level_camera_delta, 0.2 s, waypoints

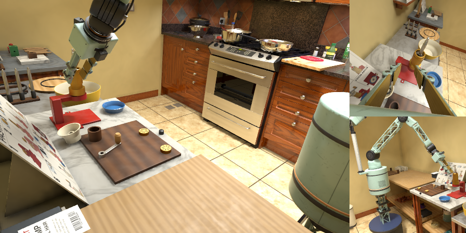R -356 281 877, -51 74 43, 60 -5 80, 51. Base. Camera 1299, 3 44 90, 100 -7 0

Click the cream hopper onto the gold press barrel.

R506541454500500498533 B500500500
